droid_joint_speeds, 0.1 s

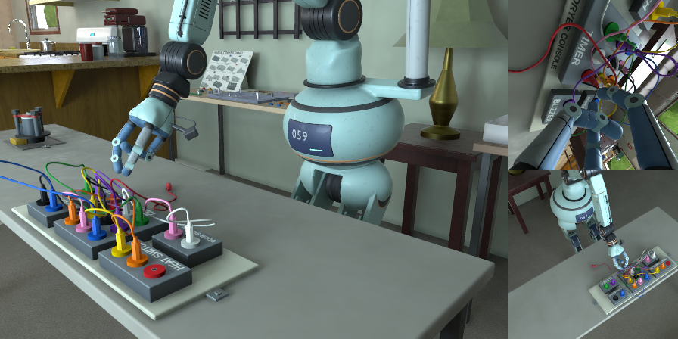R joints 7 39 116 -14 -19 10, 556 -53 819, 59 0 -81, 81 -3 59, 24, tips 0 28 102, 14 8 146, -13 8 147. Torso joints 271. Base. Camera 977 730 1068, -67 -68 -28, -71 70 -1

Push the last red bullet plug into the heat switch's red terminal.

[-0.02, -0.18, -0.02, -0.17, 0.62, -0.23, 0.84, 0.000, 0.000, 0.000, 0.000, 0.000, 0.000, 0.000, 0.000, 0.000, 0.000, 0.000, 0.000, 0.00]
